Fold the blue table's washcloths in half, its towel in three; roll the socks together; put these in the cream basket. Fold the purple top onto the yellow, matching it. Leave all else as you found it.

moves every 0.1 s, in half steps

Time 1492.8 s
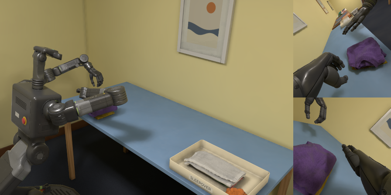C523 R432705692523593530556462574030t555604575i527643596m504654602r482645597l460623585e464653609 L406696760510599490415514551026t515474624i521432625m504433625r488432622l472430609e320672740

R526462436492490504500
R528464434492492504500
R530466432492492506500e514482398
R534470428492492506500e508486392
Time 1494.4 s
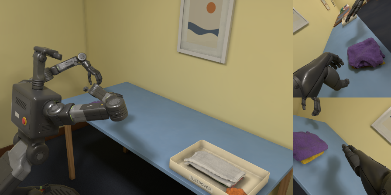C523 R445695664512597522548474584030t555604575i527643596m504654602r482645597l460623585e467651563 L403693759509599492412511546048t515485624i521421625m504422625r487422622l472419610e316671741

L470472498502486504500t500518500i500483500m500482500r500484500l501487498
L472472498500488504500t500518500i500483500m500481500r500482500l500488496
L472474496500488502500t500514500i500484499m500482500r500484500l500488495
L470474496502486502500t500510499r500488499l499489495
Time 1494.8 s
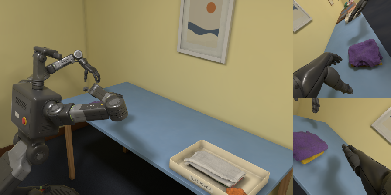C523 R445695664512597522548474584030t555604575i527643596m504654602r482645597l460623585e467651563 L397687759507600494407509537096t515509624i521396625m504397626r487397622l473401605e310669741

L468478496502486504500
L470478494502486504500
L470480492502488504500r500499500
L470480492502486504500t500501500
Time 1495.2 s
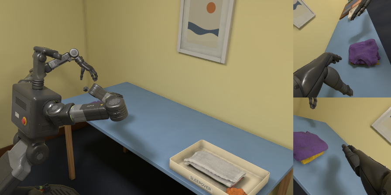C523 R445695664512597522548474584030t555604575i527643596m504654602r482645597l460623585e467651563 L391683758505600496404506528096t515512623i521394624m504394626r487393621l472396602e303668741

L468480492502486504500e466484496
L466482492502486502500
L466482490502486502500
L466484490502484502500
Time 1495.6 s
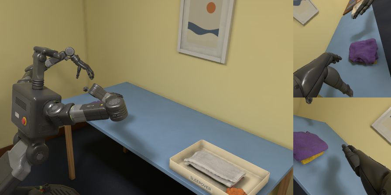C523 R445695664512597522548474584030t555604575i527643596m504654602r482645597l460623585e467652563 L384680757503600498402504518096t515512623i521394624m504394626r487393621l472396602e296666740

L466482488502484504500
L466484488502486504500
L466486486502486502500
L466488486502486502500
